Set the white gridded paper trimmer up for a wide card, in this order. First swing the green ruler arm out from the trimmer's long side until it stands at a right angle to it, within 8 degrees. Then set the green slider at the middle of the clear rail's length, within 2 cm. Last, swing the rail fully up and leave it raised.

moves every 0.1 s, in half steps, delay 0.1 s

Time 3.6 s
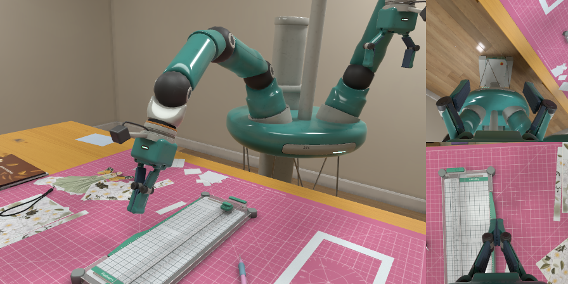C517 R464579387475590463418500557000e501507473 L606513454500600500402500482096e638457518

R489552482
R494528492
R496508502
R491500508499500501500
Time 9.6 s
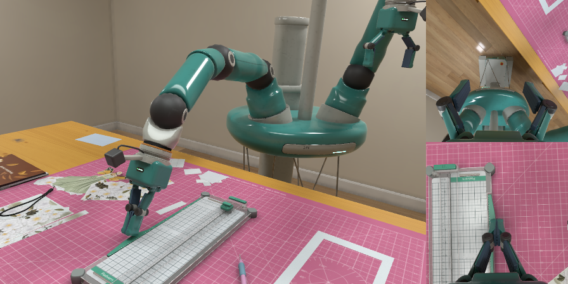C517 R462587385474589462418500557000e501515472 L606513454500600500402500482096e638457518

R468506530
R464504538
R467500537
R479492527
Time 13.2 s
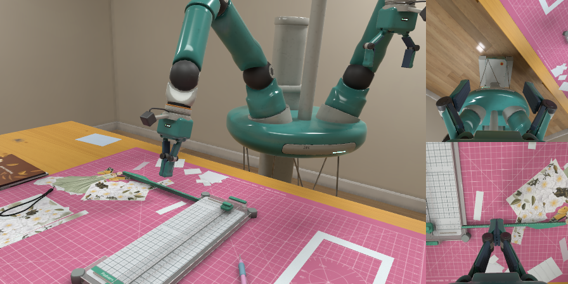C517 R478577430483596476418500557000e498474497 L605513454500600500402500482096e638457518

R592496453495500503500
R592496453495500503500
R591496455495500503500
R581496460496500502500
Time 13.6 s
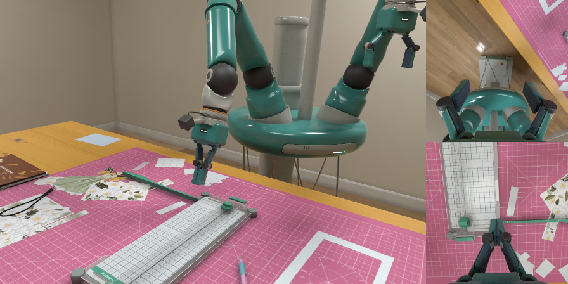C517 R496577421481594473417499557000e505474491 L605513454500600500402500482096e638457518

R567496466496500502500
R549498474
R534498482497500500500
R519496490
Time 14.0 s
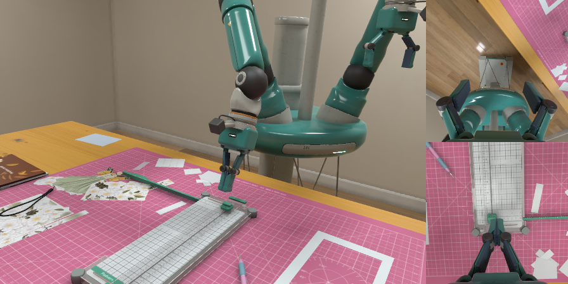C517 R510577413479593471418499557000e513476485 L605513454500600500402500482096e638457518

hold
hold
R499498501
R499502501
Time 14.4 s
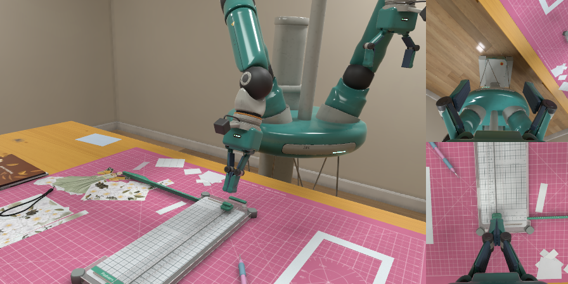C517 R511577413480593471418500557000e513476485 L605513454500600500402500482096e638457518

R499516499497500500500
R497530497496500502500
R497532497
R497522497
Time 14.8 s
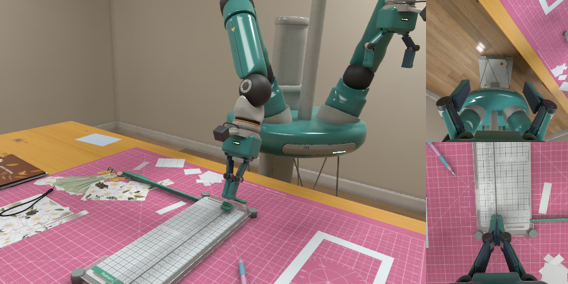C517 R510582412479593469418500557000e513479482 L605513454500600500402500482096e638457518

R492510491
R486508482
R474508463 L499498499
R463508448
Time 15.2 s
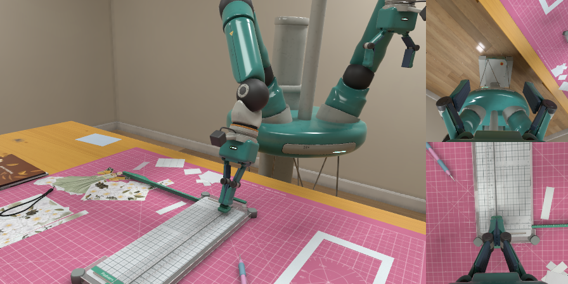C517 R507583407479592468418500557000e512482480 L606513454500600500402500482096e638457518

R455508439
R450508432
R449508428
R449508431
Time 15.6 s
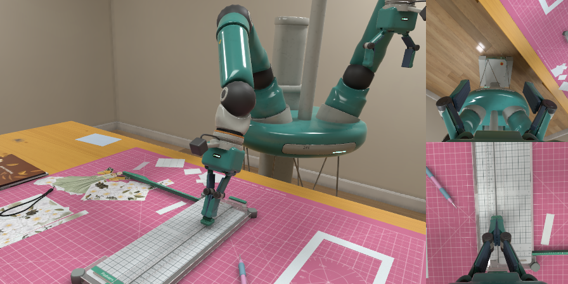C517 R497583393479593469418500557000e511494474 L606513454500600500402500483096e638457518

R461508447
R474508466500500500540
R486508485
hold
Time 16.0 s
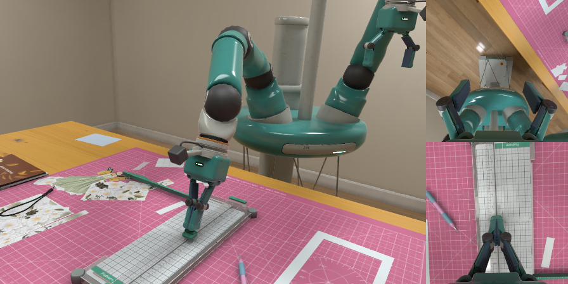C517 R491583384479592468418501557000e512504469 L606513454500600500402500482096e638457518

hold
hold
hold
hold
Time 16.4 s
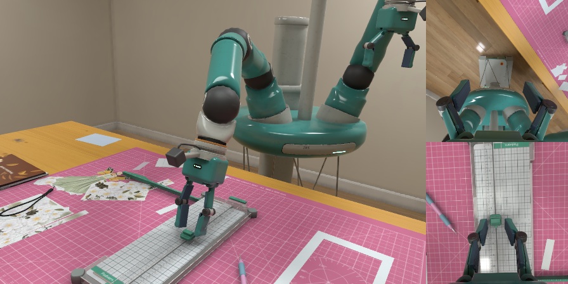C517 R491584384479593469418500557045e512505469 L605513454500600500402500482096e638457518

R500494500
hold
hold
hold
R500508500
